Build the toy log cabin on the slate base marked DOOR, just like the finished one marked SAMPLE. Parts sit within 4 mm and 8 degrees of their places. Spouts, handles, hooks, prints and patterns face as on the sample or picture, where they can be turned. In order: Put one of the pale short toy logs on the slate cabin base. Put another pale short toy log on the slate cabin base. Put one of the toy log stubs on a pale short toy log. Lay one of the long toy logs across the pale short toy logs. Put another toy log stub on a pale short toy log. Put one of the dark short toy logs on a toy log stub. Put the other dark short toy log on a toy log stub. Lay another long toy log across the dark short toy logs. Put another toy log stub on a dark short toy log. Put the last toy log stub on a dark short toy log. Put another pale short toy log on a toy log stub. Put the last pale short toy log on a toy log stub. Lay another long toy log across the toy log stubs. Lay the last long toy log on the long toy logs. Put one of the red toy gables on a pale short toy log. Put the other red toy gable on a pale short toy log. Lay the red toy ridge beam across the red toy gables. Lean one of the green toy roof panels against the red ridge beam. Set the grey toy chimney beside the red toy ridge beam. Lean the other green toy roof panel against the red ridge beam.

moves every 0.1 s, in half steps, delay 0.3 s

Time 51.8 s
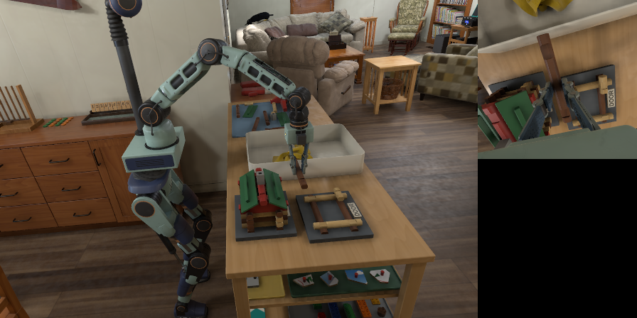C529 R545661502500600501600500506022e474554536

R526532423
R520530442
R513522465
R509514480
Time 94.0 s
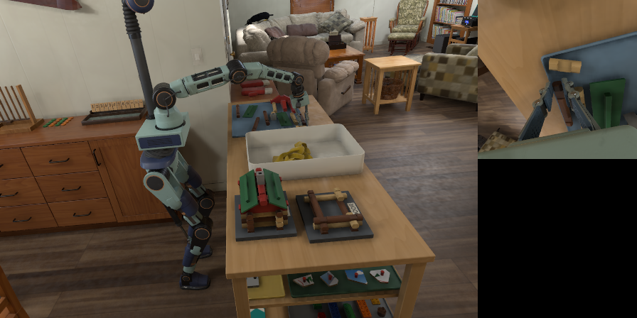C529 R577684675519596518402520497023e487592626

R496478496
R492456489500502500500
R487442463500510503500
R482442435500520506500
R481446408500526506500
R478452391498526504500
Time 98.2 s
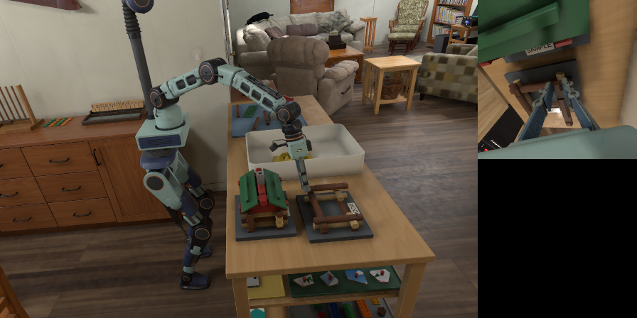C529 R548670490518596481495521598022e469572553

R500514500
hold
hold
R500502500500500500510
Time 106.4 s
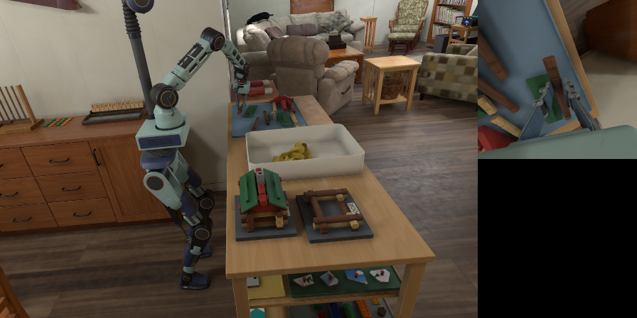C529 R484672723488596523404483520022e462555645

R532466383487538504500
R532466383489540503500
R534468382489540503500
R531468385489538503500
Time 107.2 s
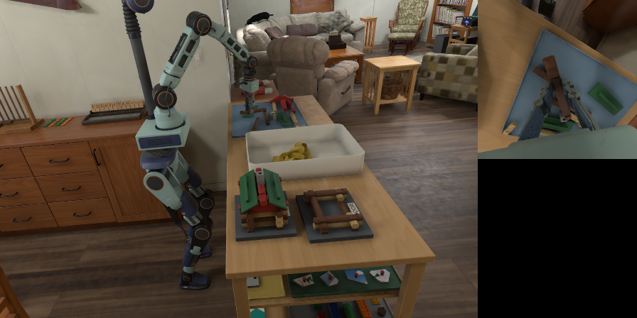C529 R499657673494599513433486573022e451534621

R532466383492540500500
R533468385490538498500
R532468383490538498500
R532470383490540498500
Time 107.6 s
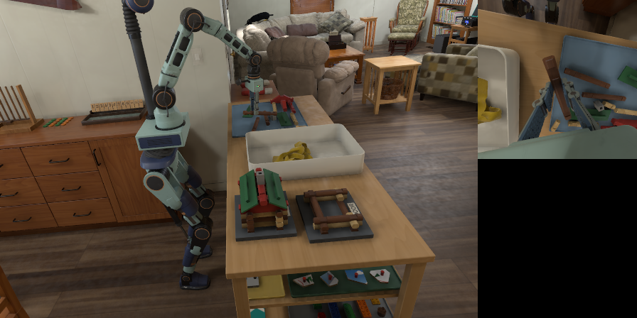C529 R506650647495600508459491591022e446529613

R532474383492540497500
R534484382492540497500
R532492380492540494500
R532500380492538494500
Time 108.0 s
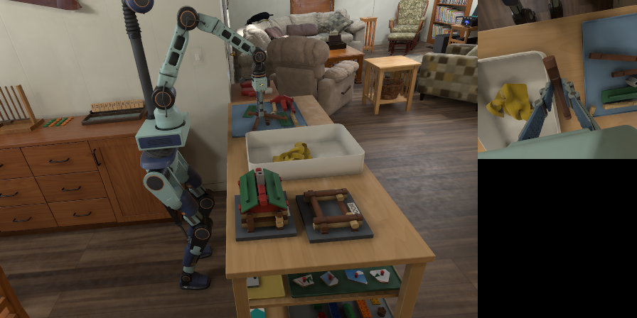C529 R514644622498600502488497599022e442527607

R532506380493538496500
R535508380493540496500
R534508379493540493500
R532508380492540491500
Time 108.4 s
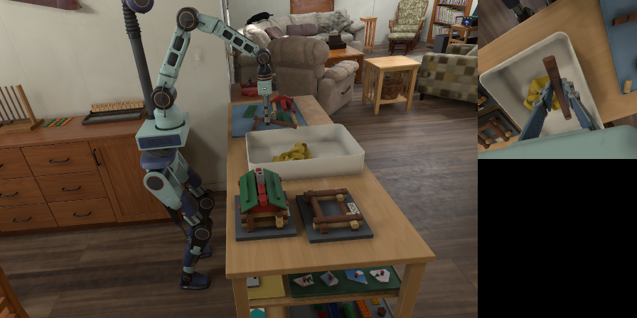C529 R522642595502600497517502598022e444527602

R532510380492540491500
R534514382495538491500
R532518380495538491500
R532520380493540490500
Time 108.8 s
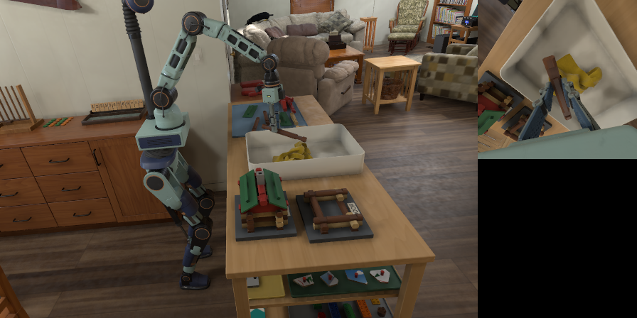C529 R529644569504600492547505588022e451532597

R534522382495540489500
R534522382495538489500
R532524380495538489500
R534524382496538487500
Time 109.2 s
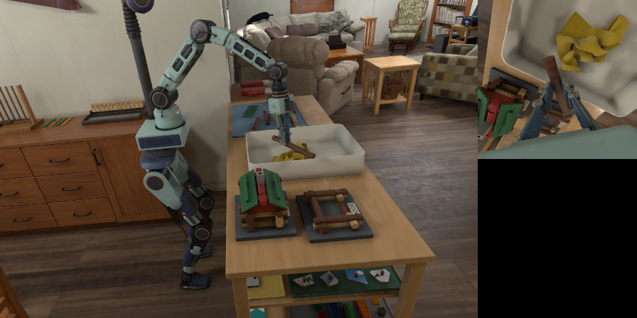C529 R537648543507599487571504570022e461540589

R533522385496538487500
R534522382496538487500
R533522385495538486500
R532522389496536484500
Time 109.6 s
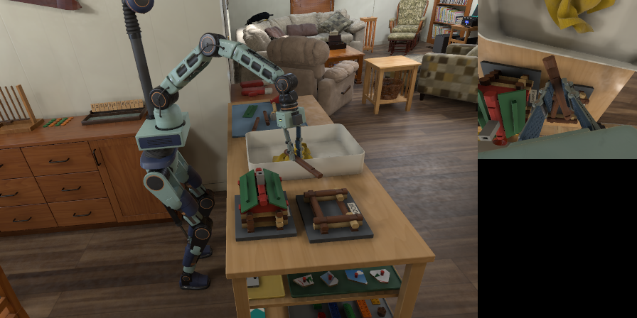C529 R545653517510598482589500546022e469552578

R530524396497534486500
R524530418497528489500
R517532445496522490500
R511526471497514494500
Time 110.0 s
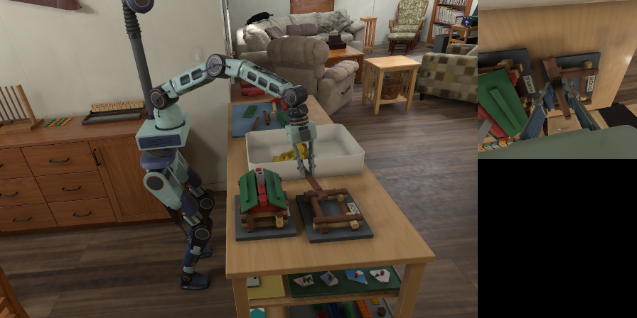C529 R552658492513597477598492519022e476571565

R506520486499506496500
hold
R503500500
hold
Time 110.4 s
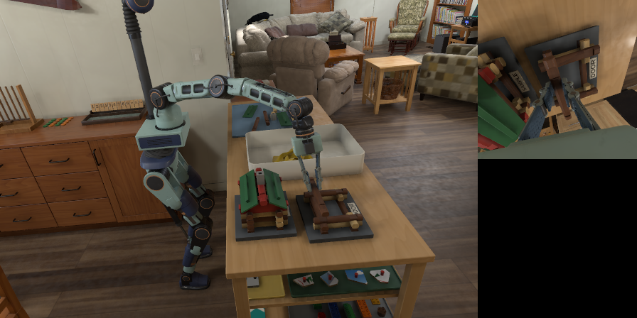C529 R555665482514596474599487505022e476589554

hold
R497510500
R497520500
R499524499
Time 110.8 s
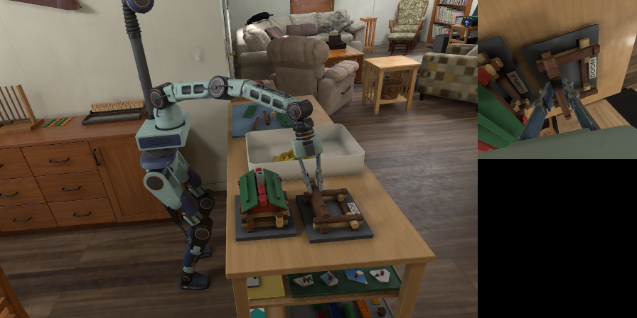C529 R555665481515595474599486505022e476590554

R501522499
R500520500
R500518500
R500514500
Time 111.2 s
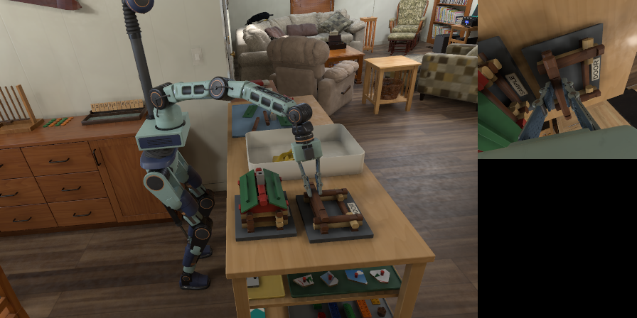C529 R555669481515595474599486505022e477591554

R500510500
hold
R500504500
R500504500500500500500
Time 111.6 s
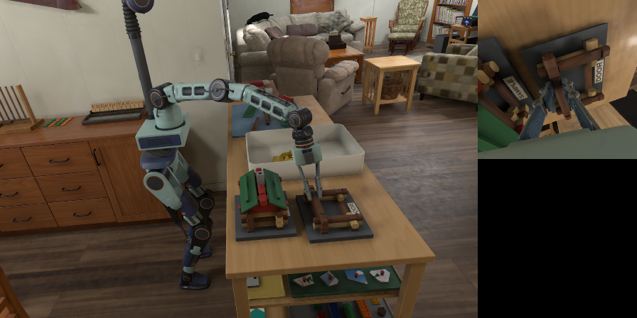C529 R555673481515595474599486505022e477593554

hold
hold
R500504500500500500510
hold
hold
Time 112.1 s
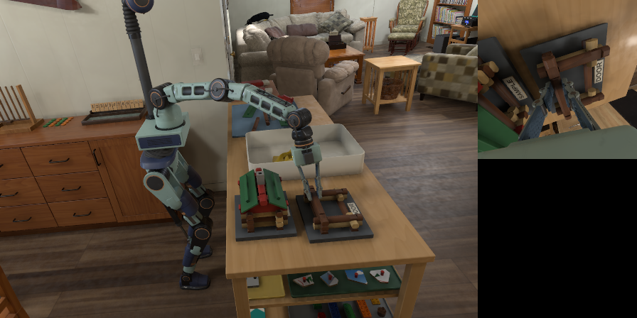C529 R555673481515595474599485505022e477592554

hold
R500496500
R497480508
R492460521500496500500
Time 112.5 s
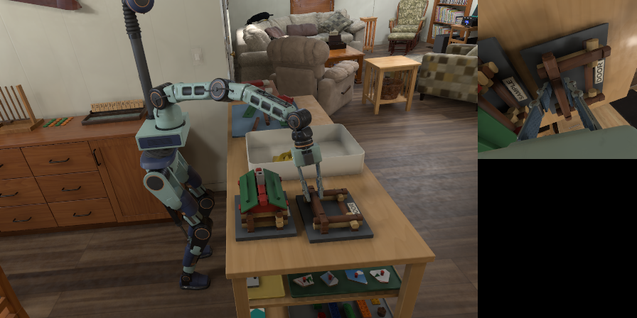C529 R555674481515595474599485505033e477592554

R492452549498484504500
R489458578498474507497
R491470603498466510500
R491478617498462510500
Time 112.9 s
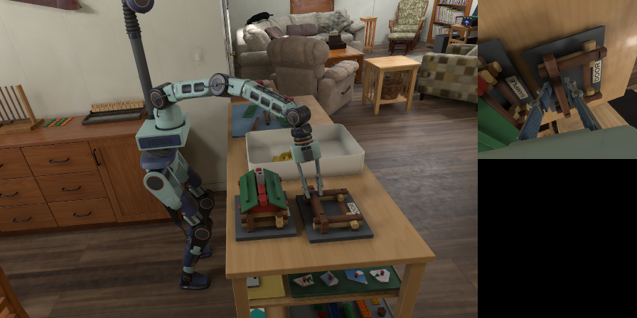C529 R554669483516595474599485506033e477585557

R489486624498460510500
R489488624498460510500
R490488623498460510500
R490490623498462510500
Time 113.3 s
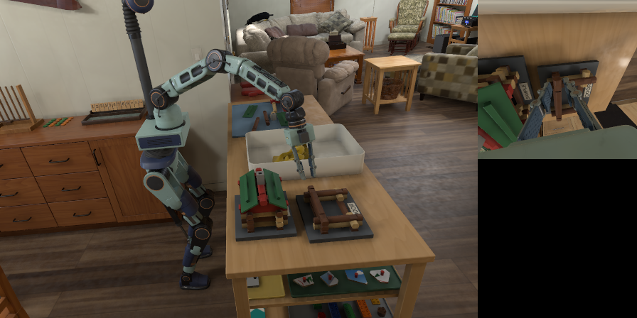C529 R552662504517596476595491530030e475564571

R490492626500460508500
R490496623498460507500
R490498623498460507500
R492500624497460508500
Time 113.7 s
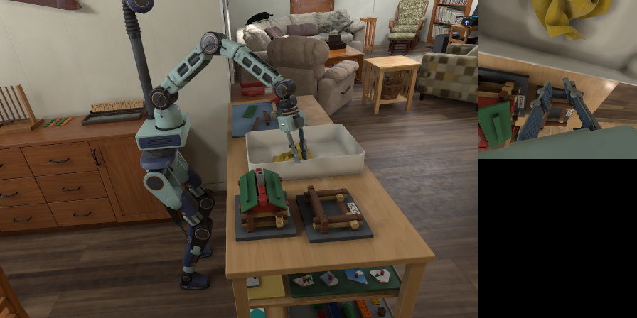C529 R549659531518596479581497558030e470550585

R492500621497462508500
R492500624497460506500
R490498626497460506500
R492498624497460506500
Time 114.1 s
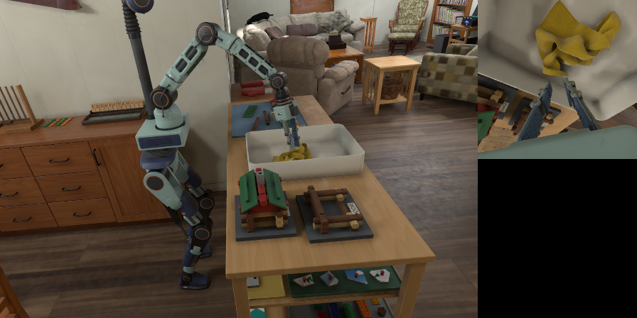C529 R547659558519597482560503580030e464542595

R492500624497460506500
R492500624497460506500
R490502626496460504500
R490504623496460504500
